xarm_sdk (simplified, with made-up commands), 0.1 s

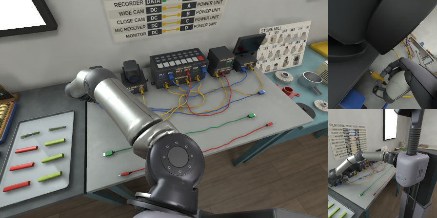R 454 -499 17, 2 -17 -99, -87 -49 6, 2, tips 15 27 90, 16 46 92, 6 38 52, -9 36 47. Base. Head -77 53. Camera 68 -75 630, 13 -58 -80, -97 -22 0
arm.set_servo_cartesian([453.8, -498.7, 16.9, 176.3, -8.9, -59.9])
arm.set_gripper_position(23)
arm.move_thumb(15.0, 27.1, 90.4)
arm.move_index(15.6, 46.0, 91.7)
arm.move_middle(5.6, 37.7, 52.4)
arm.move_ring(-8.7, 35.9, 46.8)
base.move(0.0, 0.0, 0.0)
head.move(-77.0, 53.1)

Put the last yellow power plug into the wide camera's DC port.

arm.set_servo_cartesian([459.8, -508.8, 16.7, 176.2, -9.1, -59.8])
arm.set_gripper_position(0)
arm.move_thumb(17.2, 45.0, 81.2)
arm.move_index(19.6, 29.9, 80.4)
arm.move_middle(5.6, 37.7, 52.6)
arm.move_ring(-8.7, 36.7, 46.2)
head.move(-76.9, 53.1)
